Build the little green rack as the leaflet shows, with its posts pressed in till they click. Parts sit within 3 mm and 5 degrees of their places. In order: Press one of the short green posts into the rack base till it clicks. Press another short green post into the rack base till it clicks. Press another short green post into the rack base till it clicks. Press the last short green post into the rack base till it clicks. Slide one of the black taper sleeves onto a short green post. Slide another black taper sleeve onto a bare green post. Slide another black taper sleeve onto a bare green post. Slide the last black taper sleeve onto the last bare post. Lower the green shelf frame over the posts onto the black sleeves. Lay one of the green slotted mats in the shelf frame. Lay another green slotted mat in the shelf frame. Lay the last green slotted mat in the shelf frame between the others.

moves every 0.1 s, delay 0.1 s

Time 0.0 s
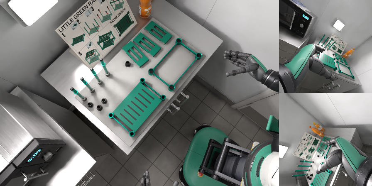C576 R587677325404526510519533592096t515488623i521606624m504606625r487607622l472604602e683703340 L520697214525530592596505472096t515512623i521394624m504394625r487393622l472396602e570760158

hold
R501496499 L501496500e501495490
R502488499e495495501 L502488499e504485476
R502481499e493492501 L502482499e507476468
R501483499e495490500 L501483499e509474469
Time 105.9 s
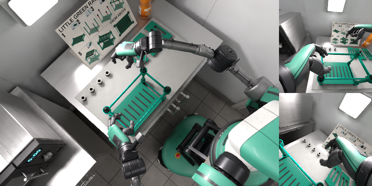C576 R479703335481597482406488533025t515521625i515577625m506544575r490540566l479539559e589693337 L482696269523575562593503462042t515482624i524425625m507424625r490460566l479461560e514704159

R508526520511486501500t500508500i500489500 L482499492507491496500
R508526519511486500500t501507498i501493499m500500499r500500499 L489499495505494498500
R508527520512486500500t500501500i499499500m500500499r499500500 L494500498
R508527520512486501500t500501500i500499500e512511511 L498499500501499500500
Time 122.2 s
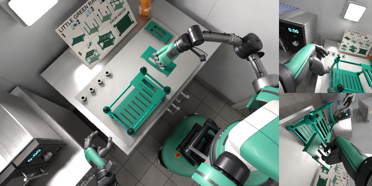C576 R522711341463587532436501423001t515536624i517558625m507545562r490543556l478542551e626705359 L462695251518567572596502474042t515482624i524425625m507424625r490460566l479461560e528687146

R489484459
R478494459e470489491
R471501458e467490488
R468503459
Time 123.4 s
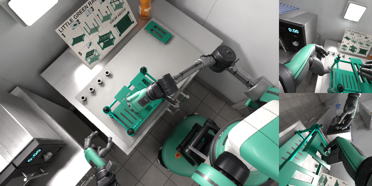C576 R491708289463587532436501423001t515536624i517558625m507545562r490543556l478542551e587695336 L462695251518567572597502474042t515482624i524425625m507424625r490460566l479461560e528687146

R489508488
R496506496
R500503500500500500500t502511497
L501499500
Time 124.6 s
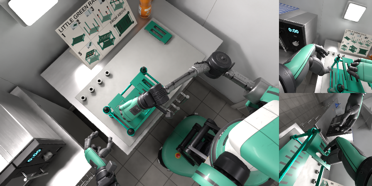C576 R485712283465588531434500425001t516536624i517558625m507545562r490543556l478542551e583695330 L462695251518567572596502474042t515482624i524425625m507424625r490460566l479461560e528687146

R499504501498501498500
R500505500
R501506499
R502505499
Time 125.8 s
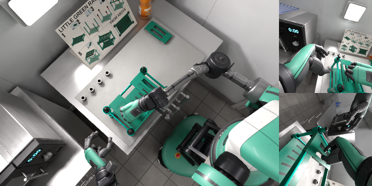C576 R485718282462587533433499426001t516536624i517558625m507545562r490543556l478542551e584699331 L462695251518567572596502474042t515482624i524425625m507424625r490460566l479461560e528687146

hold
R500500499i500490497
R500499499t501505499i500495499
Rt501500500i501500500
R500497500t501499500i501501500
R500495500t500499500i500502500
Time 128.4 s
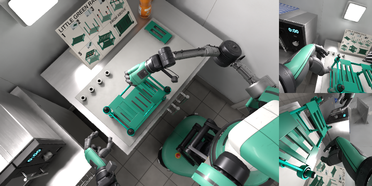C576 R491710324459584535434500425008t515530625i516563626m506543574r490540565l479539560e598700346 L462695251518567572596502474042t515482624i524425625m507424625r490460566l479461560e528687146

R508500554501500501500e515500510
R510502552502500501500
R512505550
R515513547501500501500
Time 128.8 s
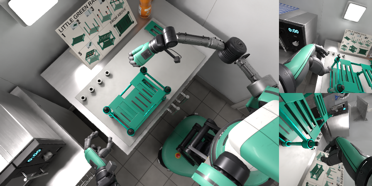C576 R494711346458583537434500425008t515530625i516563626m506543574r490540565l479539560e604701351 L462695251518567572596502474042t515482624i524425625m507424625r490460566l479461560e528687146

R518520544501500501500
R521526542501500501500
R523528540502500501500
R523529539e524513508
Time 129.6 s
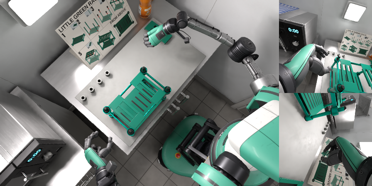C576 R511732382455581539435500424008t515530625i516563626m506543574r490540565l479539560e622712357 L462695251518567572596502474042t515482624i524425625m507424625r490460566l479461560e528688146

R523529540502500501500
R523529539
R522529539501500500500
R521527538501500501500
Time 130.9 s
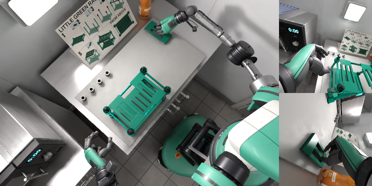C576 R528755413453578541435501424008t515530625i516563626m506543574r490540565l479539560e624719357 L462695251518567572596502474042t515482624i524425625m507424625r490460566l479461560e528688146

R500505500t500502500
R499508500500499500500
R499511500499499500500
R499511501
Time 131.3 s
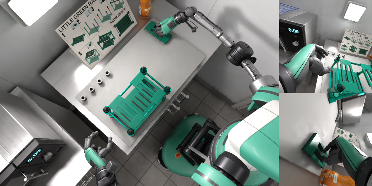C576 R528758413453578541436501423005t515532625i516561626m506543574r490540565l479539560e623719356 L462695251518567572596502474042t515482624i524425625m507424625r490460566l479461560e528688146

R499510501t500503500i500496500
R499506500t500505500i500494500
R500504500t500505500i501494500
Rt501503499i501496499
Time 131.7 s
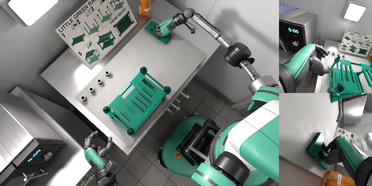C576 R527761413453579540436501423002t515534625i516559626m506543574r490540565l479539560e621720355 L462695251518567572596502474042t515482624i524425625m507424625r490460566l479461560e528688146

Rt501507498i501492497m500500499r500500499l500500499
Rt502511496i502489495m500500497r500500497l501500497
Rt502512496i502488496
Ri502489496m500500497r500500497l501501497
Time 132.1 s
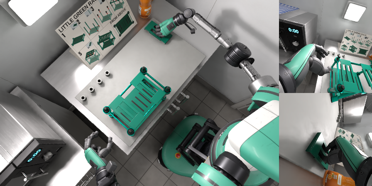C576 R527762413453579540436501423000t515535624i516557625m506543572r490540563l479539558e621720355 L462695251518567572596502474042t515482624i524425625m507424625r490460566l479461560e528688146

R500495500m500500497r500500497l501500497
R500489499m500500497l500500498e505494503
R498478493m500500497r500500497l500500498
R497471485
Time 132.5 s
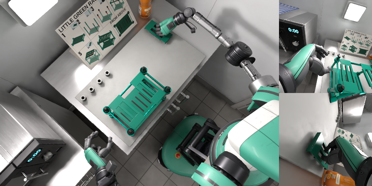C576 R527759413453579540436501423000t515535624i516557626m506544569r491540560l479539555e622719356 L462695251518567572596502474042t515482624i524425625m507424625r490460566l479461560e528688146

R494466474m500500497r500501498l500501498
R491466465
R489466459m500500497r499501498l500501498
R489467457
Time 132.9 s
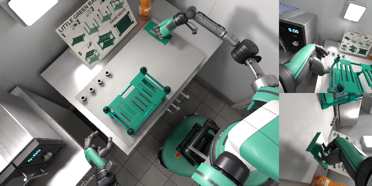C576 R524745401453579540436501424000t515535624i516557626m506544566r491541558l479540553e629717358 L462695251518567572596502474042t515482624i524425625m507424625r490460566l479461560e528688146

R489467457e507490503
R488466457m500501498r500502499l500501499
R488466456
R489467456
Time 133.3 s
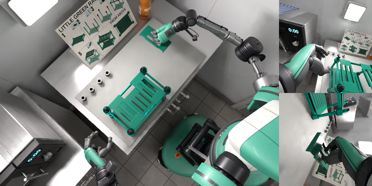C576 R520731383453578541435501424000t515535624i516557626m506544563r490542556l478541551e632714359 L462695251518567572596502474042t515482624i524425625m507424625r490460566l479461560e528687146

R489467457
R488466457
R488466457
R489466457e485482499
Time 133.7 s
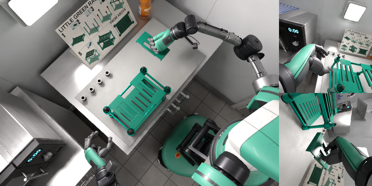C576 R515717364453579541435501424001t515535624i516557626m506545563r490543556l478542551e629710359 L462695251518567572596502474042t515482624i524425625m507424625r490460566l479461560e528687146

R489467457
R489467457
R489467457
R488467457
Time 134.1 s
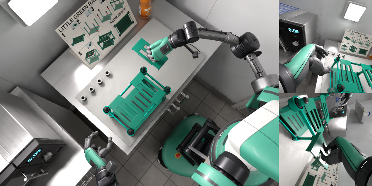C576 R510703346453579541435501424001t515535624i516557626m506545563r490543556l478542551e621702358 L462695251518567572596502474042t515482624i524425625m507424625r490460566l479461560e528688146

R488468457
R489472457
R489485457
R489500457
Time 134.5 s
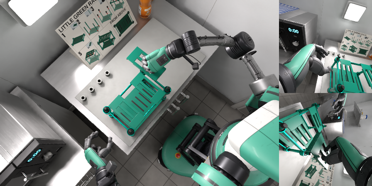C576 R506691328453579541435501424001t515535624i516557626m506545563r490543556l478542551e610695354 L462695251518567572596502474042t515482624i524425625m507424625r490460566l479461560e528688146

R489516457e484500491
R489527457499500500500e486504492
R489532457
R490532459
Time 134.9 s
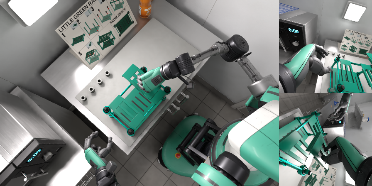C576 R501699310454579540435501424001t515535624i516557626m506545563r490543556l478542551e603694350 L462695251518567572596502474042t515482624i524425625m507424625r490460566l479461560e528687146

R492529466
R494525474
R496517485
R499510494
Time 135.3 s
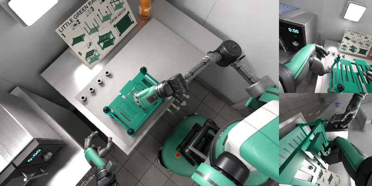C576 R498710296454579540435501424001t515535624i516557626m506545563r490543556l478542551e597698346 L462695251518567572596502474042t515482624i524425625m507424625r490460566l479461560e528688146

R500504499
R501501500
Rt503511496
hold
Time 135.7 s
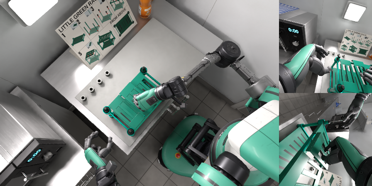C576 R498712296453579540435500424001t515535624i516557626m506545563r490543556l478542551e596700345 L462695251518567572596502474042t515482624i524425625m507424625r490460566l479461560e528688146

hold
R499499501499501499500
R498499502
R498499502498501499500
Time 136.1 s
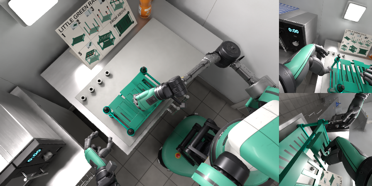C576 R497712296454580540435500424001t516535624i516557626m506545563r490543556l478542551e596700345 L462695251518567572596502474042t515482624i524425625m507424625r490460566l479461560e528688146

R498499502498501498500
R499500502498501498500
R499501500498500499500
R500503500499500499500
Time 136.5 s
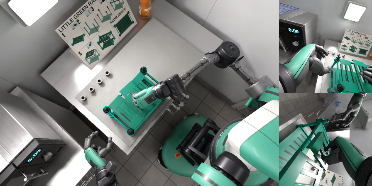C576 R497712296457582538434500425001t516535624i516557626m506545563r490543556l478542551e596700344 L462695251518567572596502474042t515482624i524425625m507424625r490460566l479461560e528688146

R500504500
R501505500
R501505500
R501505499
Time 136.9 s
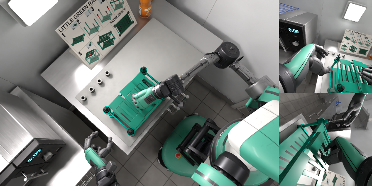C576 R497714296457582538434500425001t516535624i516557626m506545563r490543556l478542551e596700344 L462695251518567572596502474042t515482624i524425625m507424625r490460566l479461560e528688146

R501505499t501511497
R500500500
R500499500
hold
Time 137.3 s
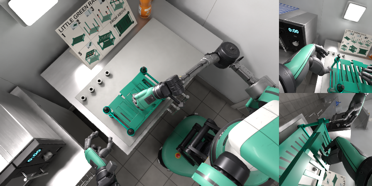C576 R497715296457582538434500425001t516535624i516557626m506545563r490543556l478542551e596701345 L462695251518567572596502474042t515482624i524425625m507424625r490460566l479461560e528688146

hold
hold
hold
R501500499
R501499499
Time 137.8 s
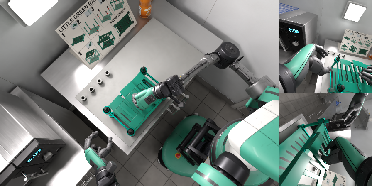C576 R497715296457582538434500425001t516535624i516557626m506545563r490543556l478542551e596701345 L462695251518567572596502474042t515482624i524425625m507424625r490460566l479461560e528688146

R501497499
R500495500
R500493500
R500494500
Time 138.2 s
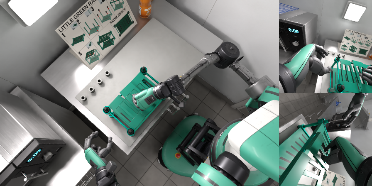C576 R497714296457582538434500425001t516535624i516557626m506545563r490543556l478542551e596700344 L462695251518567572596502474042t515482624i524425625m507424625r490460566l479461560e528688146

R500495500
hold
hold
hold
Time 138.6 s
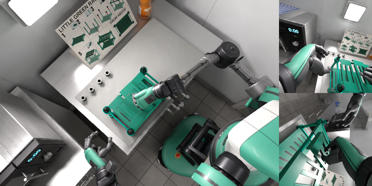C576 R497712296457582538434500425001t516535624i516557626m506545563r490543556l478542551e595700344 L462695251518567572596502474042t515482624i524425625m507424625r490460566l479461560e528688146

hold
hold
R501500501
hold
hold
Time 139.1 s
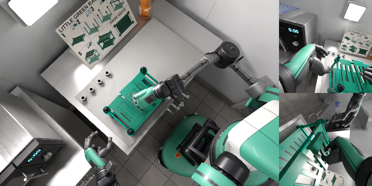C576 R497712296457582538434500425001t516535624i516557626m506545563r490543556l478542551e596700344 L462695251518567572596502474042t515482624i524425625m507424625r490460566l479461560e528688146

hold
R501499500500499500500
R500499500501498500500
R500500500501497501500
R500500500501496501500
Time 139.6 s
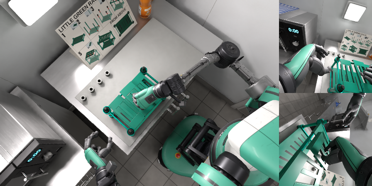C576 R497712296457582538435500424001t516535624i516557626m506545563r490543556l478542551e596700344 L462695251518567572596502474042t515482624i524425625m507424625r490460566l479461560e528688146

R500500501501497500500
R499500500501498499500
R499501500500499499500
R500502500
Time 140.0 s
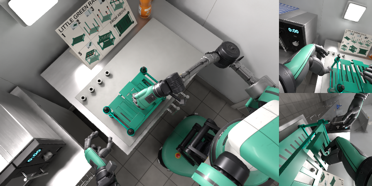C576 R497712297455581537438501421001t516535624i516557626m506545563r490543556l478542551e596700345 L462695251518567572596502474042t515482624i524425625m507424625r490460566l479461560e528688146

R500503500499500499500
R501504500
R501504500
R501505499
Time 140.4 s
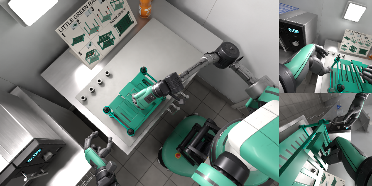C576 R497714297456582536438502421001t516535624i516557626m506545563r490543556l478542551e596701344 L462695251518567572596502474042t515482624i524425625m507424625r490460566l479461560e528688146

R501505499
R501505499
R501505499501500501500
R501506499502500502500t500511497
